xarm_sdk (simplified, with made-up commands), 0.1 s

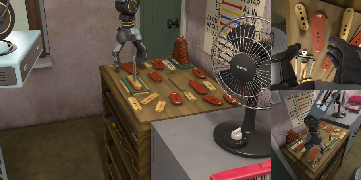R 517 537 67, 3 1 -100, 92 39 3, 89, tips 0 -63 176, 30 49 178, 0 50 178, -30 50 178. Camera 443 -1026 642, 6 90 -42, 100 -7 -1
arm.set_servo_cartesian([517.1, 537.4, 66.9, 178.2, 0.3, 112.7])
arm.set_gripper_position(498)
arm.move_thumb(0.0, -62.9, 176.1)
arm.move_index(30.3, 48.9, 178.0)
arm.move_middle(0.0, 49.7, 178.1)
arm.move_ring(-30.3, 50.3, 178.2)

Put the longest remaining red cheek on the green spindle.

arm.set_servo_cartesian([516.0, 554.9, 62.6, 178.6, -0.3, 113.7])
arm.set_gripper_position(389)
arm.move_thumb(0.0, -52.9, 176.1)
arm.move_index(30.3, 37.9, 178.0)
arm.move_middle(0.0, 37.7, 178.1)
arm.move_ring(-30.3, 38.3, 178.2)
